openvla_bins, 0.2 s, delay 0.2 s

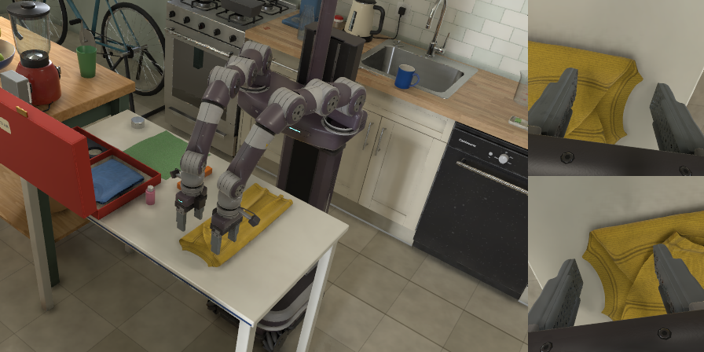R -235 141 1766, -12 80 58, 59 -41 69, 68. L -122 205 1699, -13 81 57, -59 40 -70, 70. Base. Camera 2048, 12 -81 -58

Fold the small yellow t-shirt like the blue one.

125 139 135 127 129 127 120 125 139 136 127 129 127 118 128 128 128
